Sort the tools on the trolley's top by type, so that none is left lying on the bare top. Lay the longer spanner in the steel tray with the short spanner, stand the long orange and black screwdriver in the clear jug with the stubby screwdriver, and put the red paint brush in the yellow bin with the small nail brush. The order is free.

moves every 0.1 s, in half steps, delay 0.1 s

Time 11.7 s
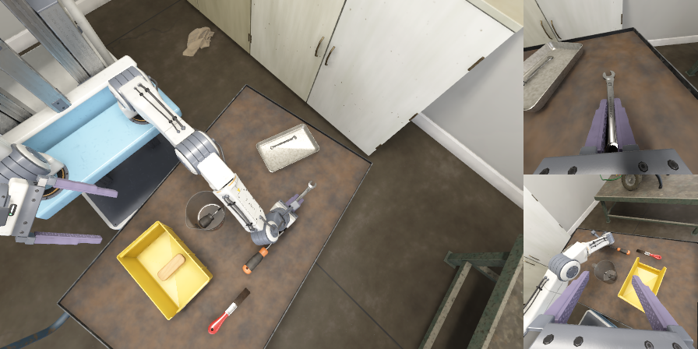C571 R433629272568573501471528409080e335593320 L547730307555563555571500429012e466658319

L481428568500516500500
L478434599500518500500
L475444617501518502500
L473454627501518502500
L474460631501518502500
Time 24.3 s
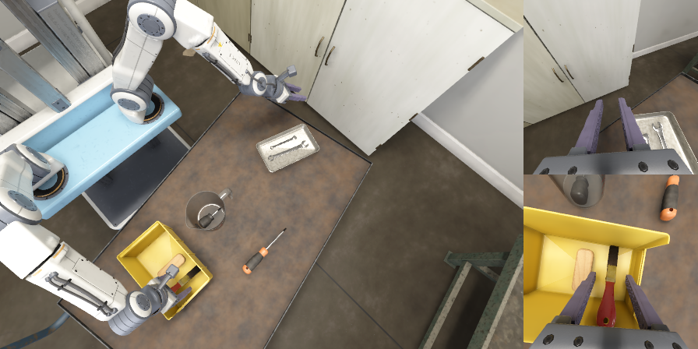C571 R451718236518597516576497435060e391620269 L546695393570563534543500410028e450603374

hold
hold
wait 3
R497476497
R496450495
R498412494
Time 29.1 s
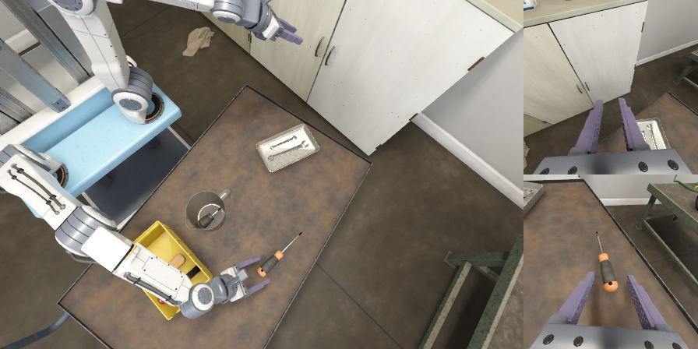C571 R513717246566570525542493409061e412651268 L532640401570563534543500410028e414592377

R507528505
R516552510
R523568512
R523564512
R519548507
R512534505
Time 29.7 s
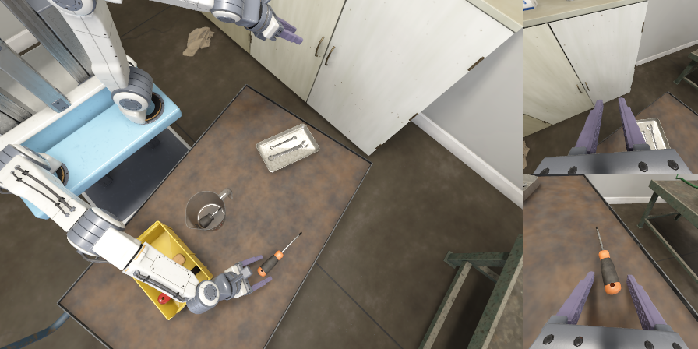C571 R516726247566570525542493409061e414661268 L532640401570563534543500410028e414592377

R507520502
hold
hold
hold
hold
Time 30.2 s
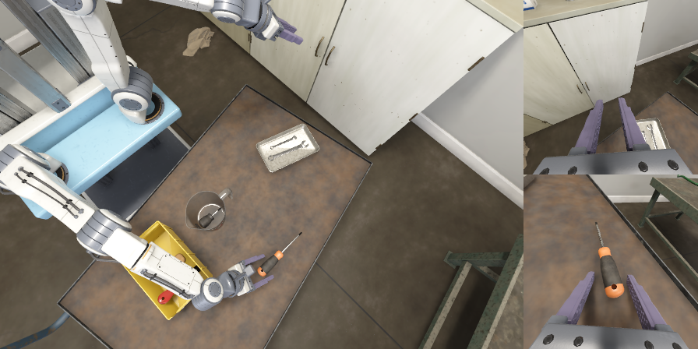C571 R518730248566570525542493409061e415664268 L532640401570563534543500410028e414592377

R500500500500500503460
R500500500500500503460
R500500500500500500460
R500498500500500500467
hold
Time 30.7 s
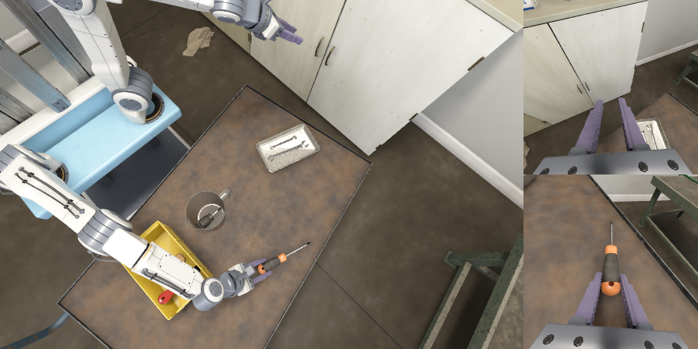C571 R517730248566571525542493409031e415664268 L532640401570563534543500410028e414592377

hold
hold
hold
R496476498490496503500
R489450499479492509500
R480410501469488516500
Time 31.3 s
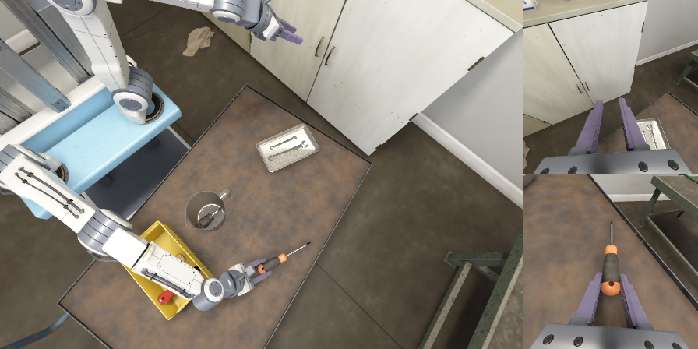C571 R517729248565572524542492410031e415661269 L532641401570563534543500410028e414592377

R470382507461486519500
R463364512458484522500
R457356517454484523500
R451356523454484523500
R446358529454484523500
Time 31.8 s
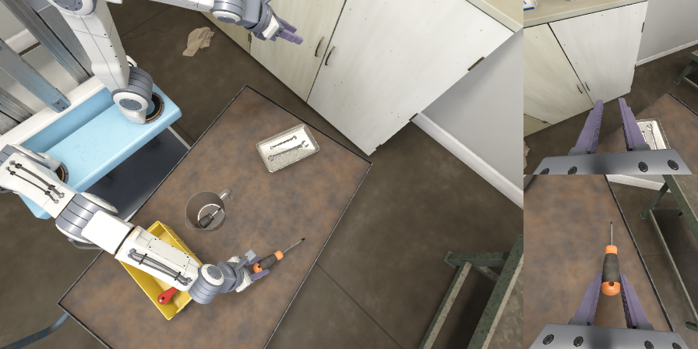C571 R512709249555583512552477417031e413644275 L532640401570563534543500410028e414592377

R435364538454484523500
R426372546454484523500
R414384556452484524500
R406396563454484523500
R399406569454484523500
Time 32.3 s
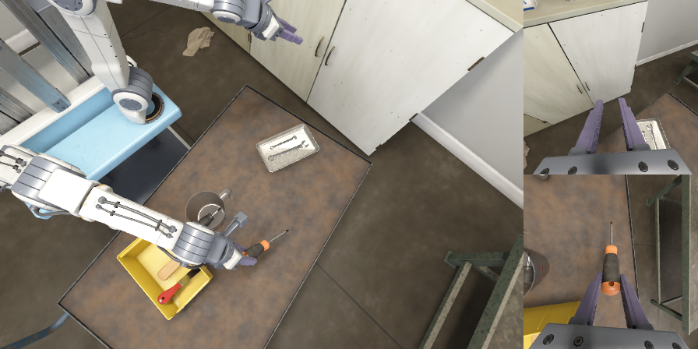C571 R498682258540591487566462435031e402618292 L532640401570563534543500410028e414592377

R393414571454484523500
R390418574454484526500
R388418575454484526500
R389418577454484526500
R389418577454484523500
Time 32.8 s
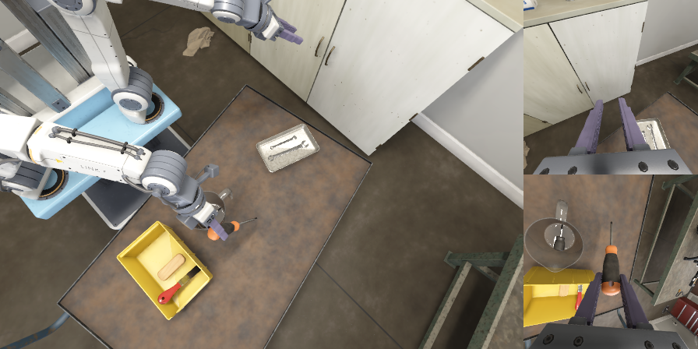C571 R480667270530589465577456454031e389605304 L532640401570563534543500410028e414592377

R391420578454484523500
R391422578454484523500
R398436575454484523500
R410456564455484524500
R439488546461486522500
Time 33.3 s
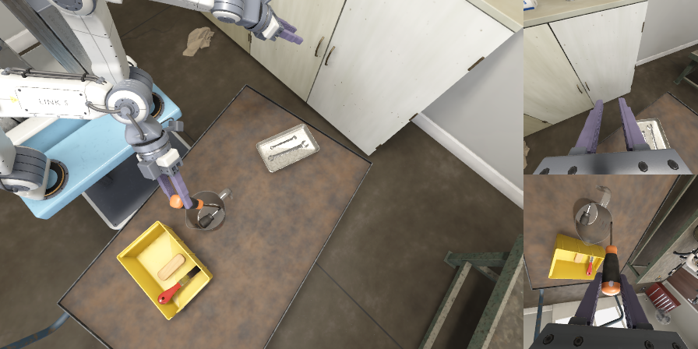C571 R458651286522577440588458478031e370596315 L532640401570563534543500410028e414592377

R465514527467490517500
R486522512478494511500
hold
hold
hold
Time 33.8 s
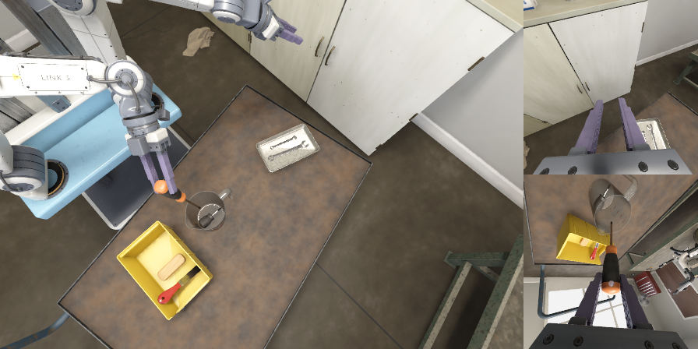C571 R452652291519567428593464490031e370596317 L532640401570563534543500410028e414592377

hold
hold
R503522500500500497500
R506544498499500496500
R513574497499500493500
R517594496499500493500
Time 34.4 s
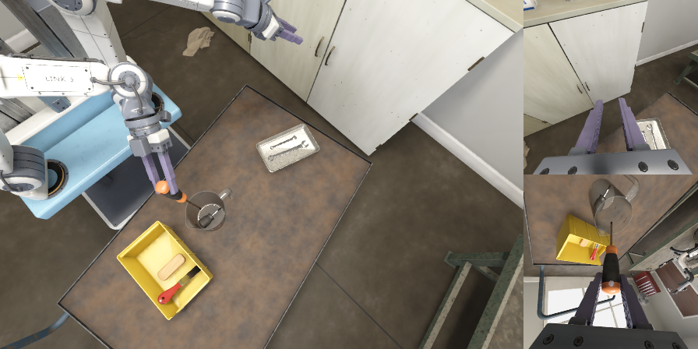C571 R452656291520566428592463491031e371597318 L532640401570563534543500410028e414592377

R523608496499500493500
R527614495
R532616494
R535612495
R535600495
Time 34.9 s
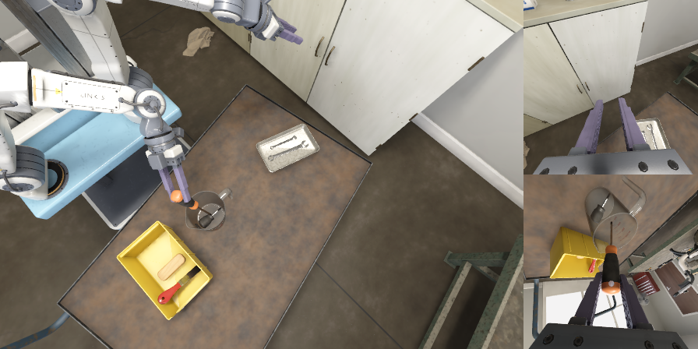C571 R457676289522565427591459491031e382601320 L532640401570563534543500410028e414592377

R530584496
R523562496
R516544497
R509526498
hold
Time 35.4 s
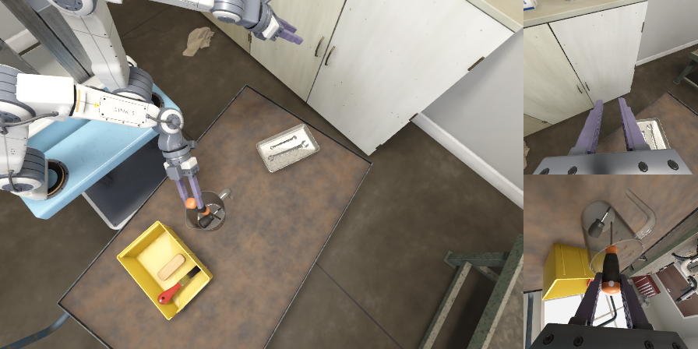C571 R462690289522565427591459491031e390606321 L532640401570563534543500410028e414592377

hold
hold
hold
R500500500500500500513
hold
hold
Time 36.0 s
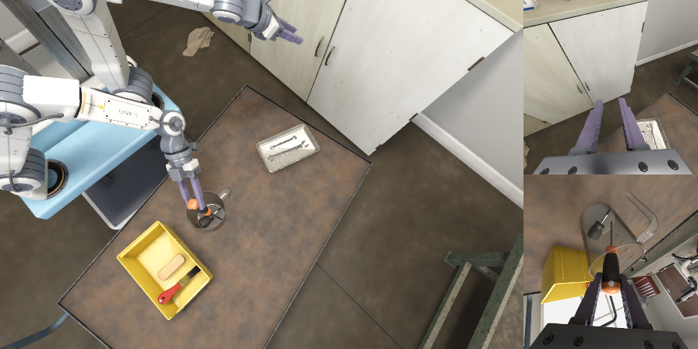C571 R462692289522565427591459491044e391607321 L532640401570563534543500410028e414592377

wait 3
R498492507
R493478519
R484454531
R473428533
R464408522
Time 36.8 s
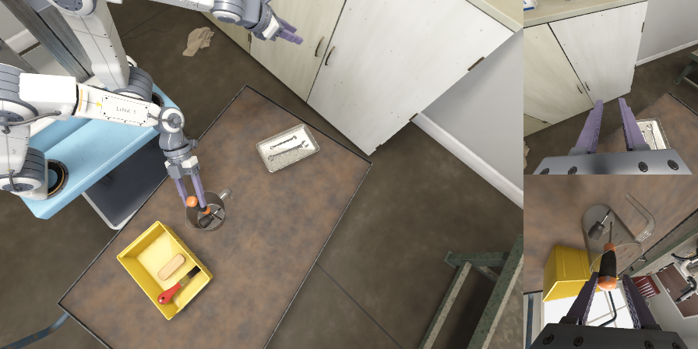C571 R461688291522565427591459491044e387605322 L532640401570563534543500410028e414592377

R460396505
R457392486
R454392473
R456400466
R462414467
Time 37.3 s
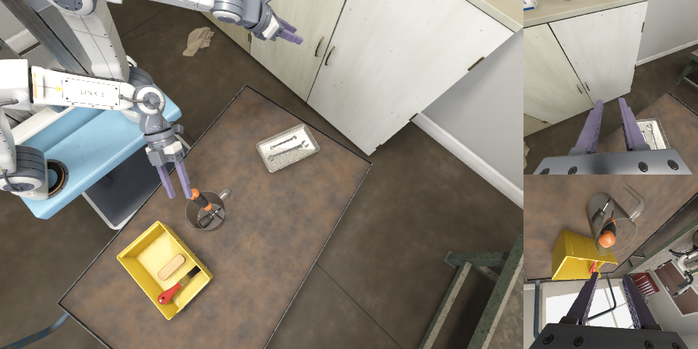C571 R454668291522565428591459491044e373597318 L532640401570563534543500410028e414592377

R473438473
R484462484
hold
hold
hold
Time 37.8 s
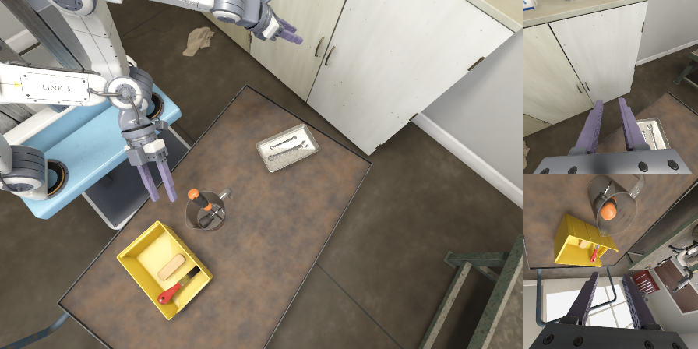C571 R449659287522565428591459491044e367595316 L532640401570563534543500410028e414592377

hold
hold
hold
hold
hold
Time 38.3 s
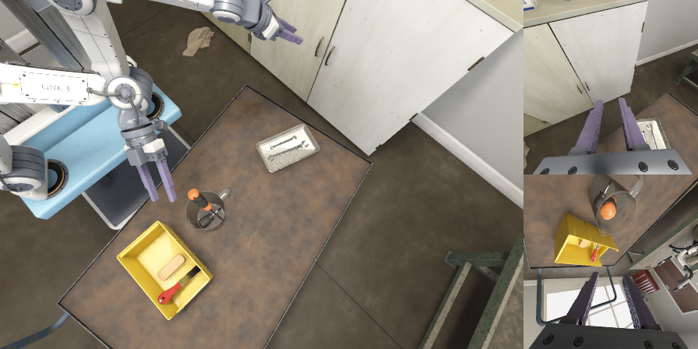C571 R449658287522565427591459491044e367595316 L532640401570563534543500410028e414592377

hold
hold
hold
hold
hold
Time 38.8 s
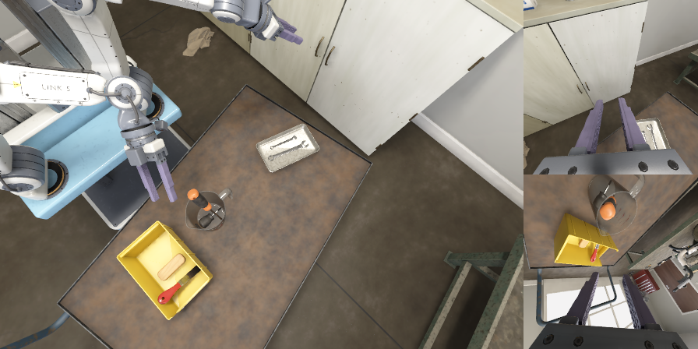C571 R449658287522565427591459491044e367595316 L532640401570563534543500410028e414592377

hold
hold
hold
hold
hold
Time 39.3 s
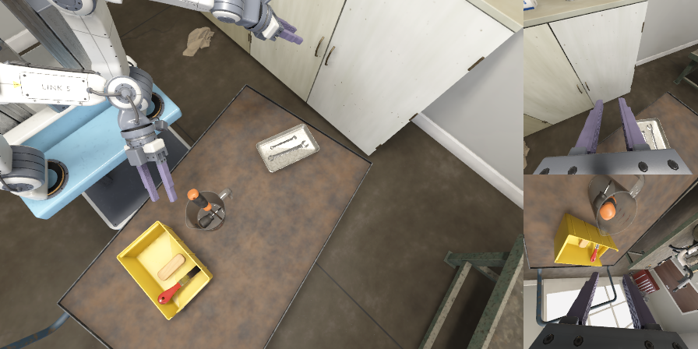C571 R449658287522565427591459491044e367595316 L532640401570563534543500410028e414592377

done
